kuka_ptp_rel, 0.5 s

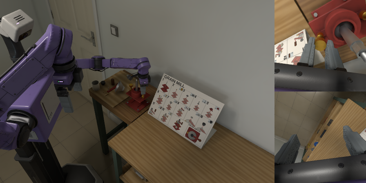R joints 169 39 56 85 39 -164 116, 354 -233 601, 0 0 -100, 0 100 0, 94. L joints 55 46 136 85 15 134 168, 564 325 162, 0 0 -100, -21 98 0, 25. Torso joints 843. Base. Camera 606 -742 1085, -6 75 -66, 100 7 -1

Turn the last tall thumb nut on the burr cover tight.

L: PTP_REL {A1 7.29, A2 3.71, A3 -11.48, A4 0.20, A5 11.79, A6 -8.17, A7 -50.68}
L: GRIP(15.7)
